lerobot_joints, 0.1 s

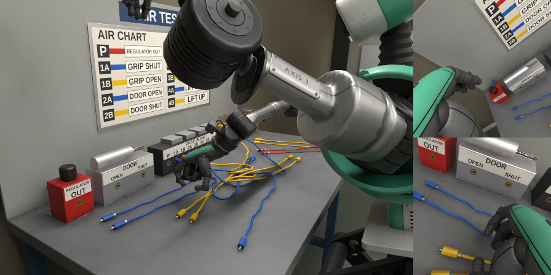R joints 93 15 -93 104 -138 72 -73, 487 139 55, 1 37 -93, 100 -4 -1, 20, tips 17 23 107, 17 72 108, 6 43 74, -10 41 66, -22 39 60. L joints 132 46 -61 86 84 -115 37, 470 239 487, 0 0 -100, -100 0 0, 96, tips 15 12 123, 21 -106 124, 4 -106 125, -13 -107 122, -28 -104 102. Torso joints 199. Base. Camera 39 727 404, 54 -80 -27, -83 -56 0
{"right_j1.pos": 92.6, "right_j2.pos": 15.2, "right_j3.pos": -92.7, "right_j4.pos": 104.4, "right_j5.pos": -137.8, "right_j6.pos": 72.1, "right_j7.pos": -73.3, "right_grip.pos": 21, "right_thumb_x.pos": 16.8, "right_thumb_y.pos": 22.5, "right_thumb_z.pos": 106.7, "right_index_x.pos": 16.9, "right_index_y.pos": 71.9, "right_index_z.pos": 107.9, "right_middle_x.pos": 6.0, "right_middle_y.pos": 43.3, "right_middle_z.pos": 73.9, "right_ring_x.pos": -9.9, "right_ring_y.pos": 40.7, "right_ring_z.pos": 66.4, "right_little_x.pos": -21.6, "right_little_y.pos": 39.1, "right_little_z.pos": 59.7, "left_j1.pos": 132.1, "left_j2.pos": 45.8, "left_j3.pos": -60.9, "left_j4.pos": 85.6, "left_j5.pos": 84.0, "left_j6.pos": -115.0, "left_j7.pos": 37.5, "left_grip.pos": 100, "left_thumb_x.pos": 15.0, "left_thumb_y.pos": 12.0, "left_thumb_z.pos": 123.1, "left_index_x.pos": 21.1, "left_index_y.pos": -105.7, "left_index_z.pos": 124.2, "left_middle_x.pos": 4.0, "left_middle_y.pos": -106.2, "left_middle_z.pos": 125.3, "left_ring_x.pos": -12.6, "left_ring_y.pos": -106.9, "left_ring_z.pos": 121.5, "left_little_x.pos": -28.1, "left_little_y.pos": -104.4, "left_little_z.pos": 102.2, "t1.pos": 198.8, "forward.pos": 0.0, "left.pos": 0.0, "turn_left.pos": 0.0}

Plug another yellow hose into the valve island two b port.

{"right_j1.pos": 91.3, "right_j2.pos": 11.7, "right_j3.pos": -94.0, "right_j4.pos": 102.5, "right_j5.pos": -140.4, "right_j6.pos": 71.7, "right_j7.pos": -71.7, "right_grip.pos": 21, "right_thumb_x.pos": 16.8, "right_thumb_y.pos": 22.6, "right_thumb_z.pos": 106.7, "right_index_x.pos": 16.9, "right_index_y.pos": 72.0, "right_index_z.pos": 107.9, "right_middle_x.pos": 5.8, "right_middle_y.pos": 43.2, "right_middle_z.pos": 73.3, "right_ring_x.pos": -9.9, "right_ring_y.pos": 40.7, "right_ring_z.pos": 66.5, "right_little_x.pos": -21.4, "right_little_y.pos": 39.1, "right_little_z.pos": 59.8, "left_j1.pos": 132.1, "left_j2.pos": 45.7, "left_j3.pos": -60.9, "left_j4.pos": 85.6, "left_j5.pos": 84.0, "left_j6.pos": -115.0, "left_j7.pos": 37.6, "left_grip.pos": 100, "left_thumb_x.pos": 15.0, "left_thumb_y.pos": 12.0, "left_thumb_z.pos": 123.1, "left_index_x.pos": 21.1, "left_index_y.pos": -105.7, "left_index_z.pos": 124.2, "left_middle_x.pos": 4.0, "left_middle_y.pos": -106.2, "left_middle_z.pos": 125.3, "left_ring_x.pos": -12.6, "left_ring_y.pos": -106.9, "left_ring_z.pos": 121.5, "left_little_x.pos": -28.1, "left_little_y.pos": -104.4, "left_little_z.pos": 102.2, "t1.pos": 198.8, "forward.pos": 0.1, "left.pos": 0.0, "turn_left.pos": 0.0}
